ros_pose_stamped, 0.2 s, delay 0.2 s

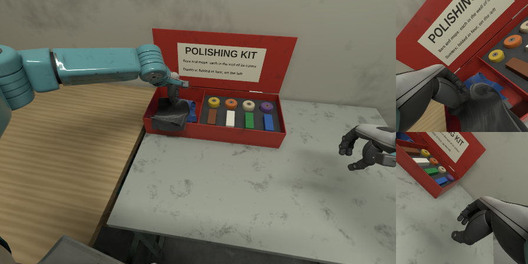R 523 -234 952, 0 0 -100, 97 25 0, 28, tips 15 25 124, 21 68 125, 4 68 125. L 615 290 919, 0 0 -100, -98 -21 0, 0, tips 15 -41 123, 21 -55 125, 4 -55 125. Base. Head 20 49. Camera 143 27 1356, 62 23 -75, 34 -94 0
right_pose: {position: {x: 0.5231, y: -0.2344, z: 0.9522}, orientation: {x: -0.614, y: -0.790, z: -0.001, w: 0.000}}
right_gripper: {position: 0.0279}
right_thumb: {thumb_x: 0.0151, thumb_y: 0.0255, thumb_z: 0.1244}
right_index: {index_x: 0.0209, index_y: 0.0684, index_z: 0.1254}
right_middle: {middle_x: 0.0044, middle_y: 0.0684, middle_z: 0.1254}
left_pose: {position: {x: 0.6153, y: 0.2895, z: 0.9188}, orientation: {x: -0.776, y: 0.630, z: -0.001, w: 0.001}}
left_gripper: {position: 0.0000}
left_thumb: {thumb_x: 0.0152, thumb_y: -0.0414, thumb_z: 0.1225}
left_index: {index_x: 0.0208, index_y: -0.0554, index_z: 0.1251}
left_middle: {middle_x: 0.0043, middle_y: -0.0553, middle_z: 0.1246}
base: {forward: 0.0000, left: 0.0000, turn_left: 0.000}
head: {pan: 0.350, tilt: 0.850}

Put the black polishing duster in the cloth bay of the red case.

right_pose: {position: {x: 0.5230, y: -0.2341, z: 0.9525}, orientation: {x: -0.613, y: -0.790, z: 0.000, w: 0.000}}
right_thumb: {thumb_x: 0.0149, thumb_y: 0.0250, thumb_z: 0.1244}
right_index: {index_x: 0.0210, index_y: 0.0684, index_z: 0.1254}
right_middle: {middle_x: 0.0044, middle_y: 0.0683, middle_z: 0.1254}
left_pose: {position: {x: 0.6343, y: 0.2932, z: 0.9086}, orientation: {x: -0.776, y: 0.630, z: -0.009, w: 0.011}}
left_thumb: {thumb_x: 0.0175, thumb_y: -0.0549, thumb_z: 0.1172}
left_index: {index_x: 0.0203, index_y: -0.0439, index_z: 0.1205}
left_middle: {middle_x: 0.0046, middle_y: -0.0504, middle_z: 0.1224}
base: {forward: 0.0000, left: -0.0003, turn_left: 0.000}
